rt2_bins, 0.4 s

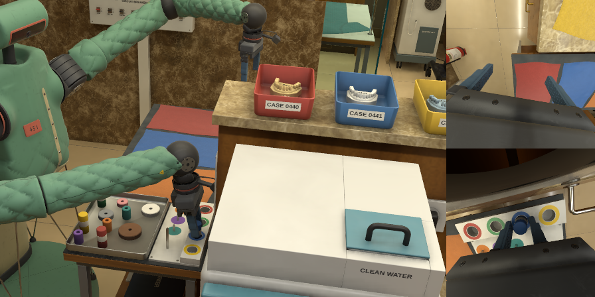R 844 -261 50, 20 5 -98, 24 -97 0, 35. L 699 502 184, 0 0 -100, 0 -100 0, 110. Base. Camera 1360 -1414 998, -32 81 -49, 92 39 4

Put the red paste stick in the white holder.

0 128 127 132 128 128 128 148 128 128 128 128 128 128 0 128 128 128
